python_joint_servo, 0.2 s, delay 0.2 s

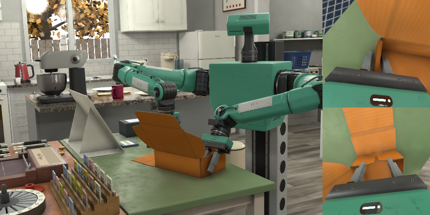R joints 103 33 -103 109 98 -80 -12, 531 -103 80, 0 1 -100, -100 6 0, 61. L joints 95 36 -109 122 45 -74 93, 581 114 30, 61 -3 -79, -5 -100 -1, 24. Torso joints 515. Base. Camera 1717 887 457, -75 -64 -15, -65 76 -4
right.servo_j([1.794, 0.577, -1.806, 1.903, 1.712, -1.391, -0.218])
right.gripper.move(0.061)
left.servo_j([1.654, 0.636, -1.897, 2.127, 0.789, -1.287, 1.632])
left.gripper.move(0.024)
torso.move(0.515)
base.move(0.000, 0.000, 0.000)

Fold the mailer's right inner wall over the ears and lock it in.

right.servo_j([1.831, 0.629, -1.797, 1.922, 1.747, -1.422, -0.188])
right.gripper.move(0.058)
left.servo_j([1.652, 0.637, -1.897, 2.130, 0.789, -1.284, 1.628])
left.gripper.move(0.017)
torso.move(0.517)
